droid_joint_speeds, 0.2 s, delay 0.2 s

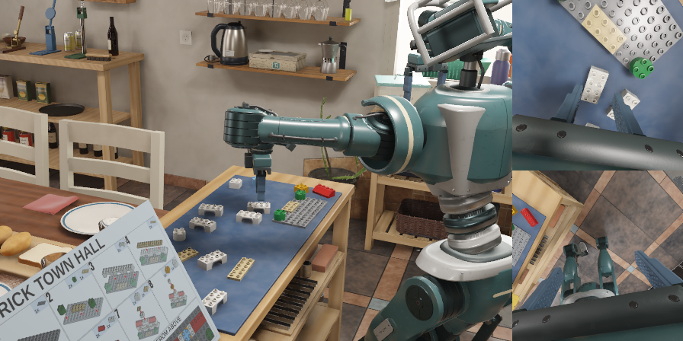R joints 131 42 -94 116 -52 98 -104, 323 -142 317, 0 0 -100, 0 -100 0, 110. L joints 108 72 -119 113 -89 77 -73, 396 346 67, 0 -1 -100, -92 39 0, 46. Torso joints 380. Base. Camera -1013 1104 722, 83 -44 -35, -46 -89 2

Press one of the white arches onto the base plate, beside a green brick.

[0.00, 0.00, 0.00, 0.00, 0.00, 0.00, 0.00, 0.00, 0.00, 0.00, 0.00, 0.00, 0.00, 0.00, 0.00, 0.58, 0.000, 0.000, 0.000, 0.00]
